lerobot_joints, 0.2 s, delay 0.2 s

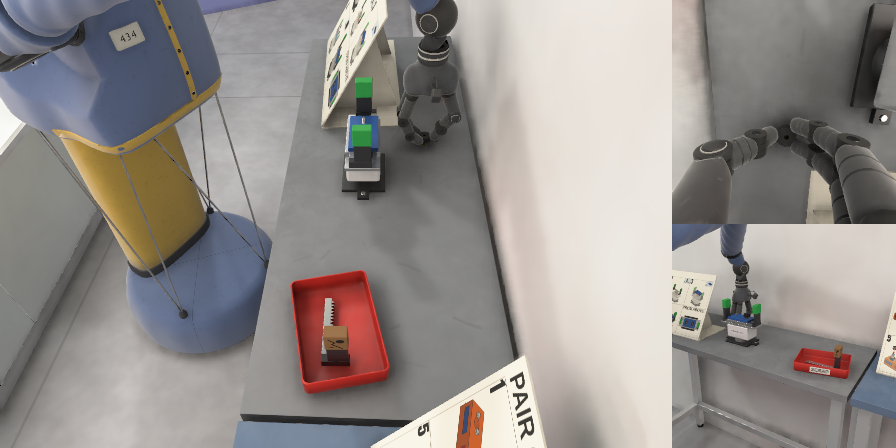R joints 117 -4 -118 89 -60 27 -27, 734 217 31, 0 0 -100, -86 -51 0, 15, tips 0 -19 176, 15 17 177, -15 20 177. Torso joints 563. Camera 1112 -632 719, -42 55 -73, 83 56 -5
{"j1.pos": 116.7, "j2.pos": -4.3, "j3.pos": -118.4, "j4.pos": 88.7, "j5.pos": -60.2, "j6.pos": 26.8, "j7.pos": -27.2, "grip.pos": 10, "thumb_x.pos": 0.0, "thumb_y.pos": -19.3, "thumb_z.pos": 175.7, "index_x.pos": 15.2, "index_y.pos": 17.1, "index_z.pos": 177.3, "middle_x.pos": -15.2, "middle_y.pos": 19.8, "middle_z.pos": 177.5, "t1.pos": 563.5}

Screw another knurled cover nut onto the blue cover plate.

{"j1.pos": 117.4, "j2.pos": -4.1, "j3.pos": -118.0, "j4.pos": 88.7, "j5.pos": -60.7, "j6.pos": 27.5, "j7.pos": -27.4, "grip.pos": 0, "thumb_x.pos": 0.0, "thumb_y.pos": -9.5, "thumb_z.pos": 171.8, "index_x.pos": 15.2, "index_y.pos": 10.9, "index_z.pos": 175.2, "middle_x.pos": -15.2, "middle_y.pos": 11.0, "middle_z.pos": 174.6, "t1.pos": 563.5}
